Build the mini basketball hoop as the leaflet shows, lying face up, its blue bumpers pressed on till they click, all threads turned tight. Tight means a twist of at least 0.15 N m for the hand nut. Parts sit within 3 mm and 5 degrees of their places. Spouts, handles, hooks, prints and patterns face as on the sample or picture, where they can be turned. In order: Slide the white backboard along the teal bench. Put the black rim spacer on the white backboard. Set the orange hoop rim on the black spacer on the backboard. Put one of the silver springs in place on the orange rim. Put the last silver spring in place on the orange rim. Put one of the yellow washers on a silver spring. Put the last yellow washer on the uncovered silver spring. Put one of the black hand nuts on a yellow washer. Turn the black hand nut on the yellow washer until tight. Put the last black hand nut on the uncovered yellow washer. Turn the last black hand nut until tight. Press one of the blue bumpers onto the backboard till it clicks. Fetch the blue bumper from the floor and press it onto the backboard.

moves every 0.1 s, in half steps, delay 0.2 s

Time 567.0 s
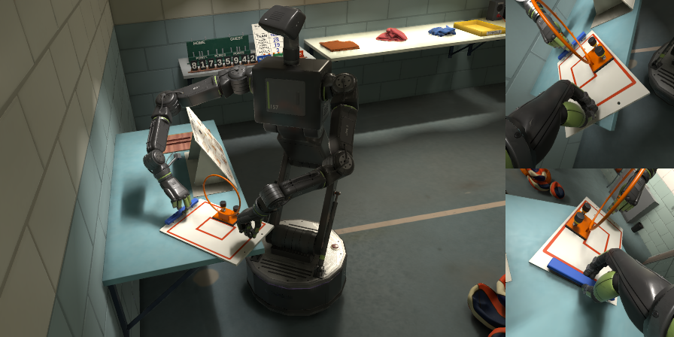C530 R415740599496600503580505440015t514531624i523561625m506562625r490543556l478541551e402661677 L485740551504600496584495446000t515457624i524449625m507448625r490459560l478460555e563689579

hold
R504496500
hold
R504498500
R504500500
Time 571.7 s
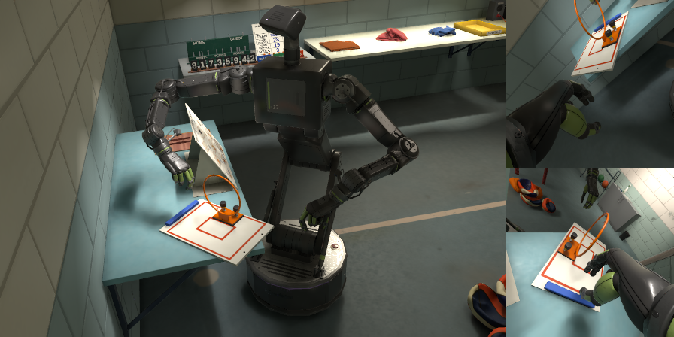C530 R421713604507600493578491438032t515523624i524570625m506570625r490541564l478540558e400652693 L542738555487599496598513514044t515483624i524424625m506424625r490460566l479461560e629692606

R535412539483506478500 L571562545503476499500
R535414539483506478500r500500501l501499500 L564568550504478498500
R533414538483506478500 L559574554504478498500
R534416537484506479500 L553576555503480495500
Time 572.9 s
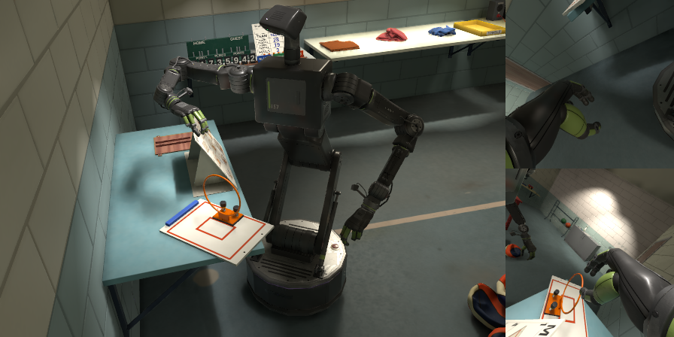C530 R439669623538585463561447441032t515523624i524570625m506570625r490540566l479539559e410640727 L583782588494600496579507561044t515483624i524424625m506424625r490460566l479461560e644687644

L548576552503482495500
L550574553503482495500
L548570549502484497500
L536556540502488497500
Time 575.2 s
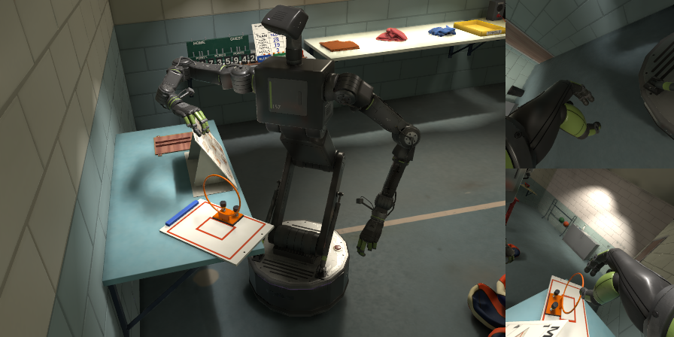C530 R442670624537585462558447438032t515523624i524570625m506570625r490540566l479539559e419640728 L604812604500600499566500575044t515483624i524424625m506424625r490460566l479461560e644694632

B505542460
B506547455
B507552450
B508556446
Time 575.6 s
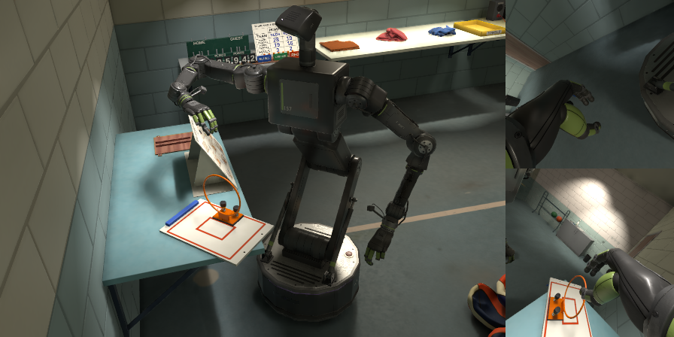C530 R451670625532585458551447432032t515523624i524570625m506570625r490540566l479539559e441640732 L610812587500600499574500568044t515483624i524424625m506424625r490460566l479461560e653694609

B508559442
B509562439
B510566436
B511568435
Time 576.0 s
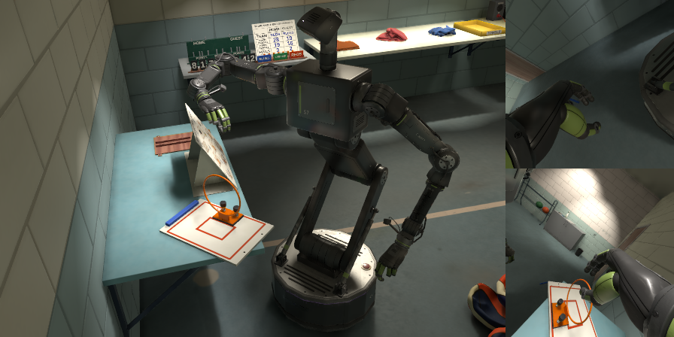C530 R465670625525585453539447425032t515523624i524570625m506570625r490540566l479539559e473640732 L615812562500600499584500555044t515483624i524424625m506424625r490460566l479461560e661694575

B511569434
B511570433
B510570431
B510569432
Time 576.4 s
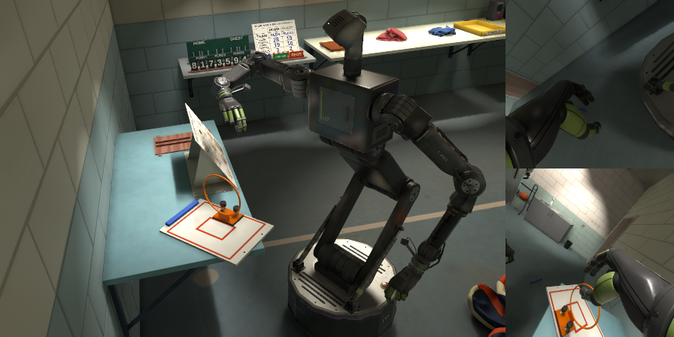C530 R479670623516585450526447419032t515523624i524570625m506570625r490540566l479539559e501640728 L616812534500600500592500539044t515483624i524424625m506424625r490460566l479461560e664694545

B511568433
B511567435
B510566437
R496500499 B509563440
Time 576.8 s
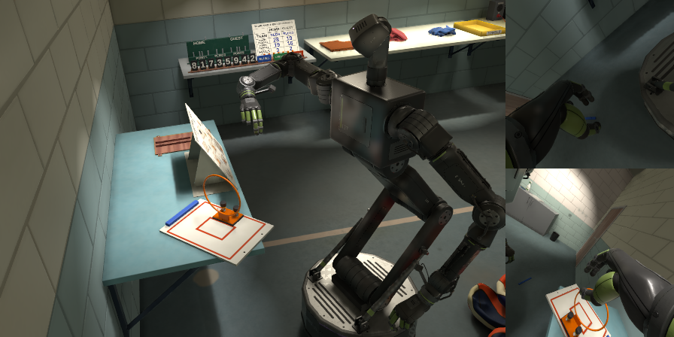C530 R495670617505585447509447416032t515523624i524570625m506570625r490540566l479539559e538640715 L611812503500600500598500520044t515483624i524424625m506424625r490460566l479461560e660694503

B508559443
B508555446
B507551450
B506547455
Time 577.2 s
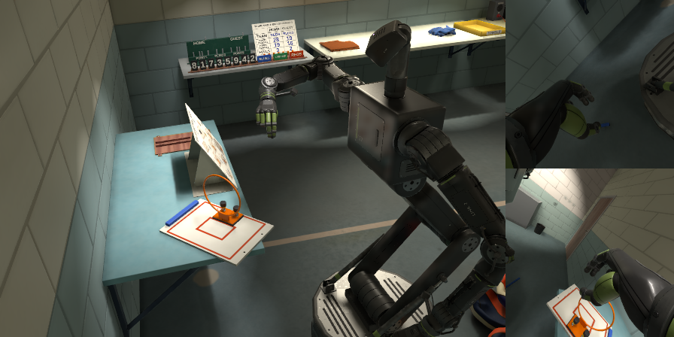C530 R509670608495585448491447415032t515523624i524570625m506570625r490540566l479539559e574640693 L600813472500600500600500500044t515483624i524424625m506424625r490460566l479461560e646694459

B505541460
B505535466
B504530471
B502524477
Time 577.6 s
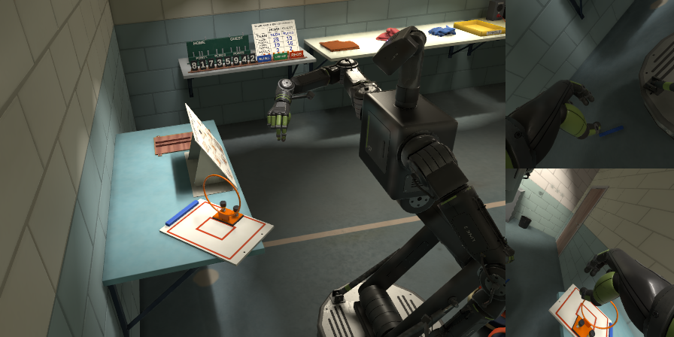C530 R516670601489585449481447417032t515523624i524570625m506570625r490540566l479539559e589640681 L590813456500600500599500488044t515483624i524424625m506424625r490460566l479461560e637694441

B501517483
B501511489
hold
hold
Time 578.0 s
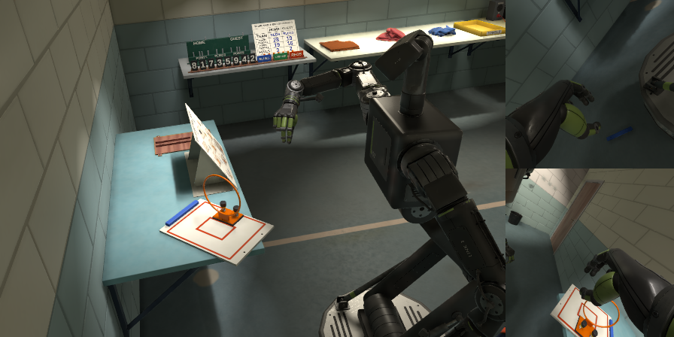C530 R520670597485585450475447419032t515523624i524570625m506570625r490540566l479539559e599640672 L584813447500600500598500480044t515483624i524424625m506424625r490460566l479461560e629694429

hold
hold
hold
hold
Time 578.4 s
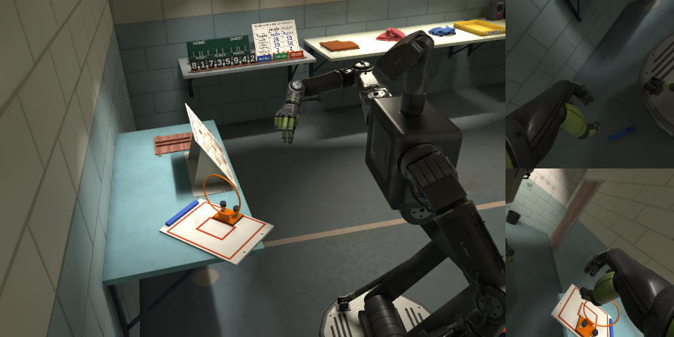C530 R521670597484585450475447419032t515523624i524570625m506570625r490540566l479539559e600640670 L583812446500600500598500480044t515483624i524424625m506424625r490460566l479461560e628694427

L494512483498500494500t500497500i500501500m500501500
L491522468497500488500t501488499i499505500m500506499r500500498l500500499
L489526460498500485500t501495500i499502500m500502500r499500500l501500500
L490524461499500487500t501486497i499508499m500508498r500499498l500500498
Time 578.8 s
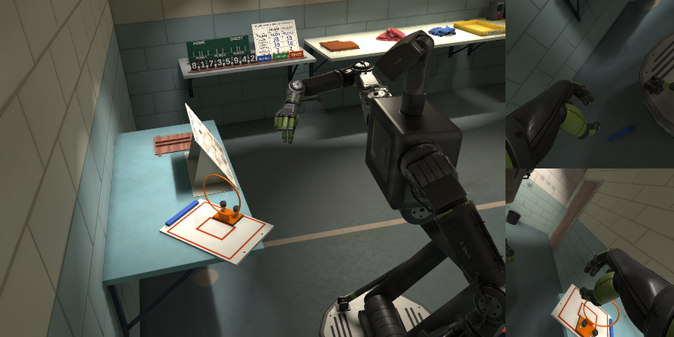C530 R521670597484585450475447419032t515523624i524570625m506570625r490540566l479539559e600640670 L583813445501600499598499480043t515482624i524424625m506424625r490460566l479461560e627695427

L493514474499500491500t499505500i501500500m500499500r500500501l500500501
Lt499506501m500499501
hold
L500498500
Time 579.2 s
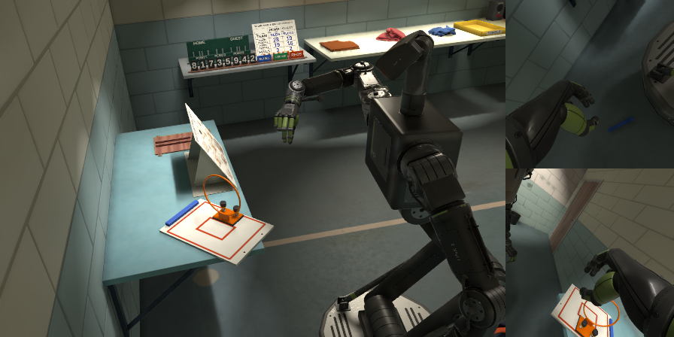C530 R521670597485585450475447419032t515523624i524570625m506570625r490540566l479539559e600640670 L581818437510599498597490480029t515474623i524429625m506429624r490460565l479461559e619696425

hold
R497502499 L499504498
R497510499e500510500 L500510500e497510499
R497518499e500520500 L498516501e502518499
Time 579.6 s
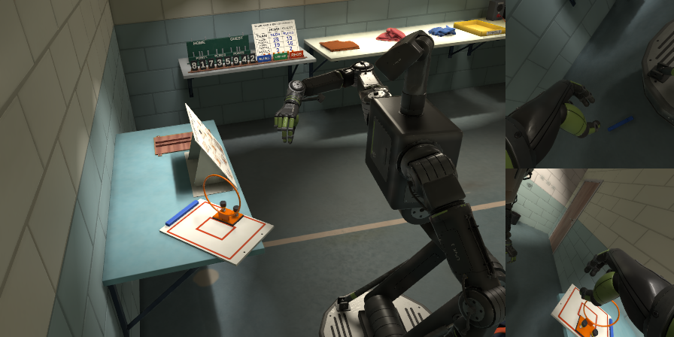C530 R521670597485585450475447419032t515523624i524570625m506570625r490540566l479539559e600640670 L581818437510599498597490480038t515480625i524427625m507427626r490460566l479461560e619696425

R500522500e500526500 L498522501e503524498
R500528500e500532500 L500530500e502530499
R499536498e500538500 L500536500e500538500
R497542499e500540500 L499542498e498542501
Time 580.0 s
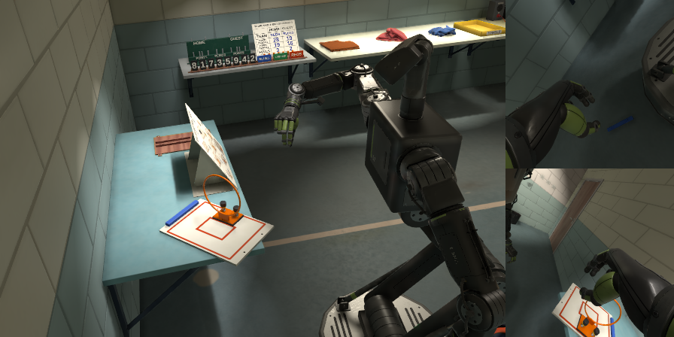C530 R521674597485585450475447419032t515523624i524570625m506570625r490540566l479539559e600645670 L581822437510599498597490480038t515480625i524427625m507427626r490460566l479461560e619701425

R497548499e500542500 L499548498e495548503
R497552499e500544500 L497552499e492550505
R497546499e500542500 L497546499e495546503
R497540499e500540500 L500540500e500540500
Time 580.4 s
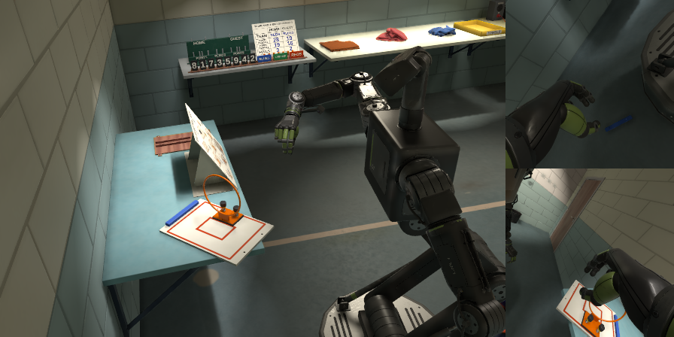C530 R521684597485585450475447419032t515523624i524570625m506570625r490540566l479539559e600654670 L581832437510599498597490480038t515480625i524427625m506427626r490460566l479461560e617711426

R497538499e500540500 L500538500e502540499
R499540498e500540500 L499540498e500540500
R497542499e500540500 L499542498e498542501
R498538501e500540500 L500538500e502540499
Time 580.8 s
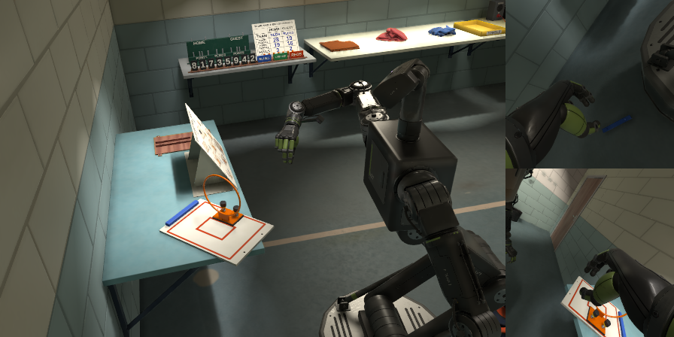C530 R521694597484585449475447419032t515523624i524570625m506570625r490540566l479539559e599663670 L581842437510599498597490480038t515480625i524427625m506427626r490460566l479461560e617720426

R498540501e502542499 L500540500e502540499
R499542498e500542500 L499542498e500542500
R499542498e500542500 L500540500e500542500
R497538499e500540500 L498538501e502538499
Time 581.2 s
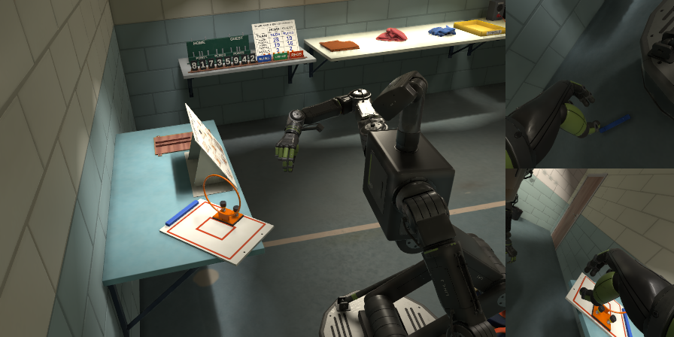C530 R521703597485585449475447419032t515523624i524570625m506570625r490540566l479539559e599672670 L581851437510599498597490480038t515480625i524427625m506427626r490460566l479461560e617730426

R497540499e500540500 L499542498e500542500
R497542499e500544500 L499542498e500542500
R499540498e502542499 L500540500e502540499
R498542501e502542499 L500540500e500542500
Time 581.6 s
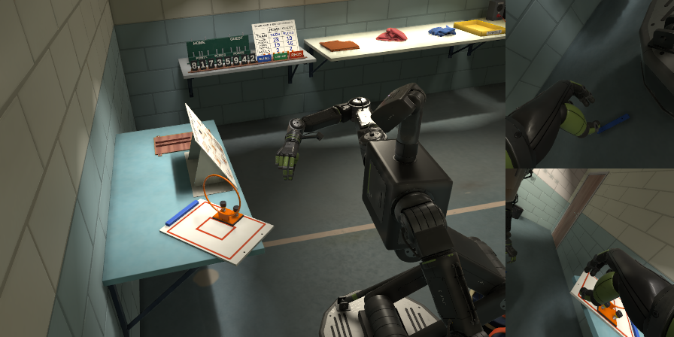C530 R521712597485585449475447419032t515523624i524570625m506570625r490540566l479539559e599681670 L581860437510599498597490480038t515480625i524427625m506427626r490460566l479461560e617739426

R498542501e502542499 L500542500e500542500
R497540499e500542500 L498540501e502542499
R499542498e500542500 L498542501e500542500
R499540498e502542499 L499540498e500542500
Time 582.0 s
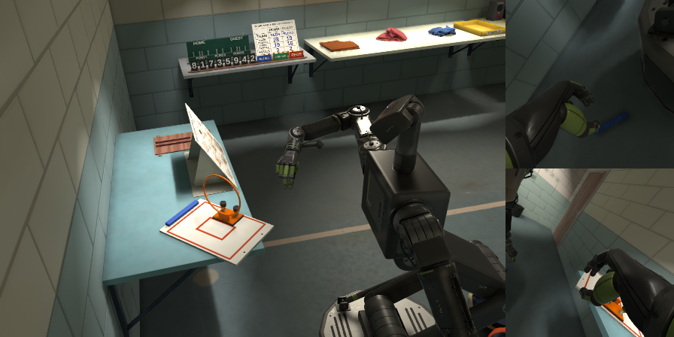C530 R521720597484585449475447419032t515523624i524570625m506570625r490540566l479539559e599688670 L581868437510599498597490480038t515480625i524427625m506427626r490460566l479461560e617745426

R497538499e502540499 L500538500e502540499
R498540501e502542499 L500540500e500542500
R500540500e502542499 L500540500e500542500
R499540498e502540499 L500540500e500542500
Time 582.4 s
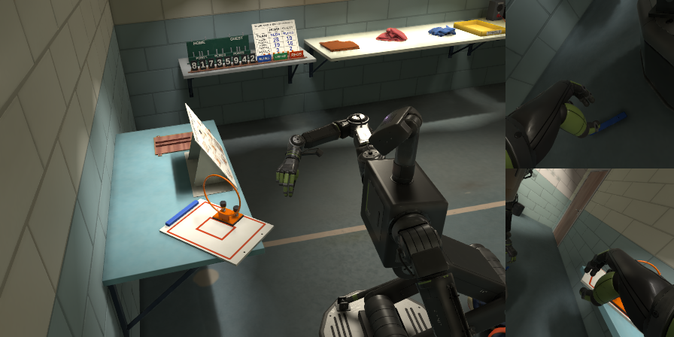C530 R521729597484585450475447419032t515523624i524570625m506570625r490540566l479539559e599697670 L581877437510599498597490480038t515480625i524427625m506427626r490460566l479461560e617754426

R497542499e500540500 L500542500e500542500
R497542499e500542500 L499542498e500542500
R498540501e502542499 L499540498e503542501
R500542500e502542499 L500542500e501542502
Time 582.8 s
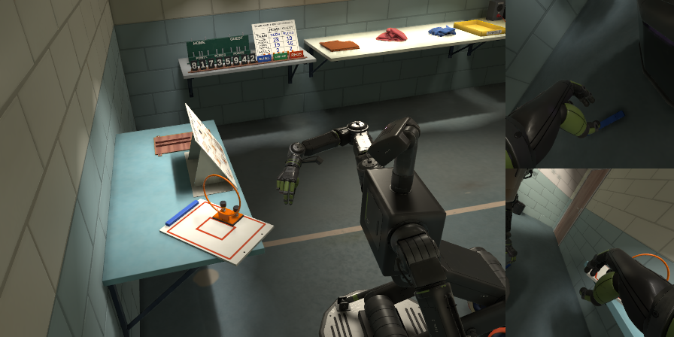C530 R521739597484585450475447419032t515523624i524570625m506570625r490540566l479539559e599708670 L581887437510599498597490480038t515480625i524427625m506427626r490460566l479461560e617766426

R499540498e502540499 L501540502e500540500
R499538498e500540500 L500538500e502540499
R497540499e500540500 L499540498e502540499
R498542501e502542499 L500542500e500542500
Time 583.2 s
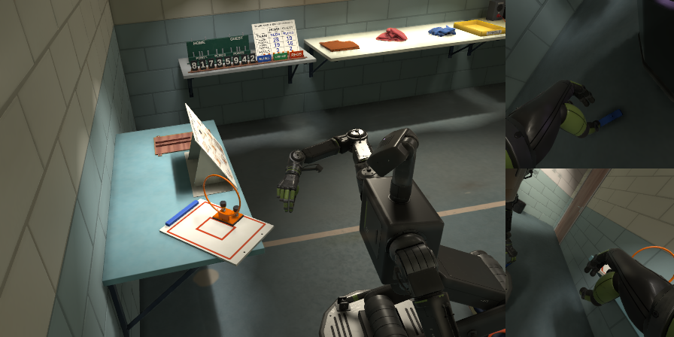C530 R521748597484585449475447419032t515523624i524570625m506570625r490540566l479539559e599717670 L581896437510599498597490480038t515480625i524427625m506427626r490460566l479461560e617774426

R498542501e502542499 L500542500e500542500
R497538499e502542499 L500538500e502540499
R499534498e502540499 L500534500e505536497
R499528498e503538501 L500526500e510530494
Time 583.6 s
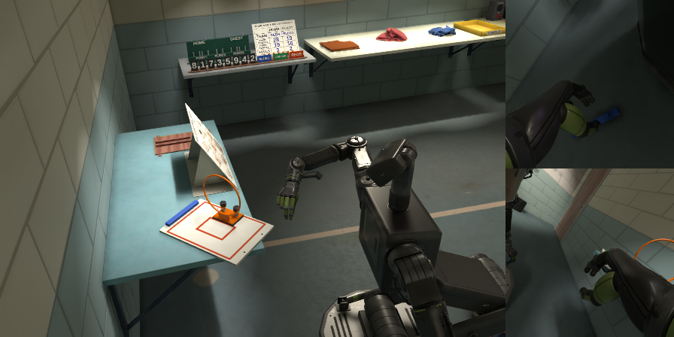C530 R521757597484585449475447419032t515523624i524570625m506570625r490540566l479539559e599726670 L581905437510599498597490480038t515480625i524427625m506427626r490460566l479461560e617783426

R500520500e503528501 L500520500e507522496
R498512501e502516499 L500512500e502514499
L500506500e499506503
hold
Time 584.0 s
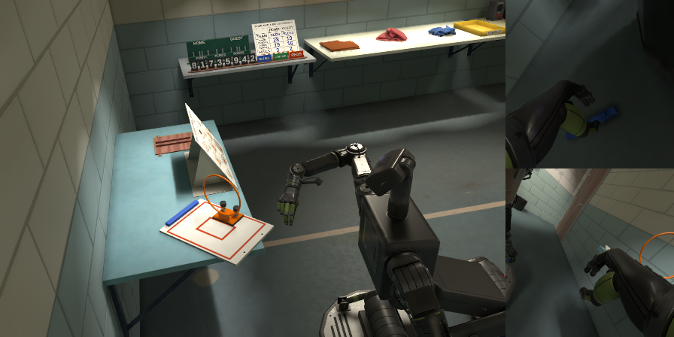C530 R521762597484585450475447419032t515523624i524570625m506570625r490540566l479539559e600733670 L581910437510599498597490480038t515480625i524427625m506427626r490460566l479461560e619788425

hold
hold
L503520498500500504500
L507538496500500507500
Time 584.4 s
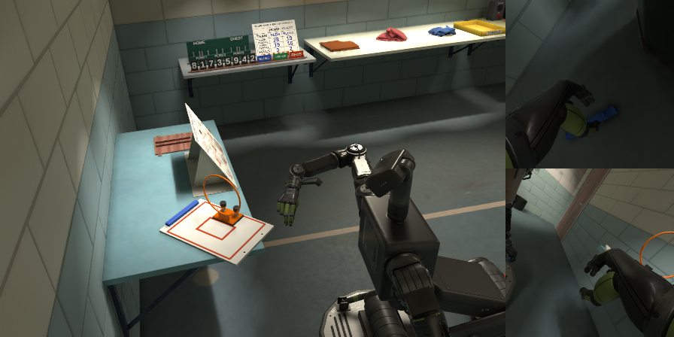C530 R521762597484585450475447419032t515523624i524570625m506570625r490540566l479539559e599733670 L581910437510599498597490480038t515480625i524427625m506427626r490460566l479461560e619789425

L505542497501502509500
L505538497500502507500
L502530499500500504500
L500526500
